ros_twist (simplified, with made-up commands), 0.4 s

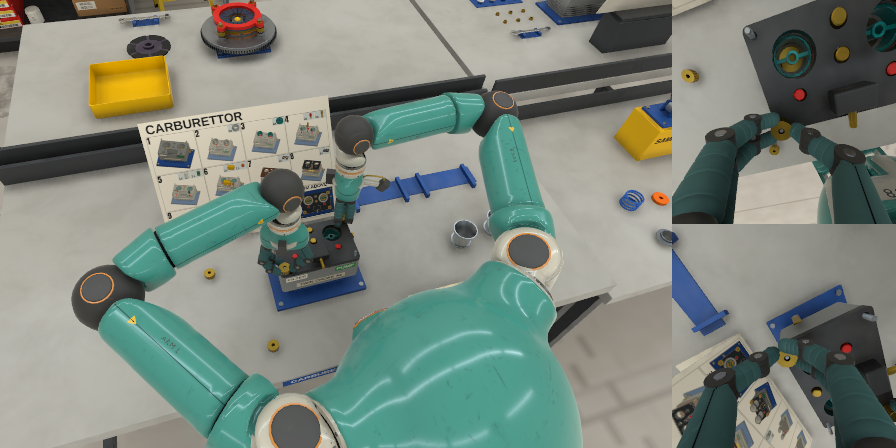R 429 -143 132, 0 0 -100, -72 69 0, 6, tips 0 -13 145, 12 2 142, -12 18 146. L 390 38 131, 0 1 -100, -63 -78 -1, 10, tips 0 14 145, 12 -13 146, -12 -14 146. Base. Camera -35 287 932, 45 -40 -80, -60 -80 6

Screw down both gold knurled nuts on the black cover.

right_twist: {linear: {x: 0.000, y: 0.000, z: 0.000}, angular: {x: 0.00, y: 0.00, z: 0.00}}
right_gripper: {position: 0.013}
right_thumb: {thumb_x: 0.000, thumb_y: -0.072, thumb_z: 0.034}
right_index: {index_x: 0.000, index_y: 0.019, index_z: 0.003}
right_middle: {middle_x: 0.000, middle_y: 0.076, middle_z: 0.031}
left_twist: {linear: {x: 0.000, y: 0.000, z: 0.000}, angular: {x: 0.00, y: 0.00, z: 0.00}}
left_gripper: {position: 0.000}
left_thumb: {thumb_x: 0.000, thumb_y: 0.000, thumb_z: 0.000}
left_index: {index_x: 0.000, index_y: 0.000, index_z: 0.000}
left_middle: {middle_x: 0.000, middle_y: 0.000, middle_z: 0.000}
cmd_vel: {linear: {x: 0.000, y: 0.000}, angular: {z: 0.000}}
